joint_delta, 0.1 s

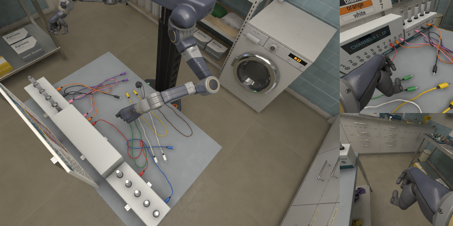R joints 100 57 -76 114 55 -71 47, 441 -400 130, 24 35 -91, 82 -57 0, 10, tips 17 29 106, 18 65 108, 6 44 74, -10 40 66, -22 39 60. L joints 76 61 -85 96 84 -59 5, 488 236 69, -11 -41 -91, -96 27 0, 13, tips 17 -27 106, 17 -67 108, 7 -43 74, -10 -40 66, -21 -39 60. Torso joints 580. Base. Camera 739 669 982, -40 -26 -88, -68 72 10

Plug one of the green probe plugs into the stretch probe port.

Rt500500500i500500500m500500499r500500500l500500500 L498498498499497501503499t500500500i500500500m500500500r500500500l500500500
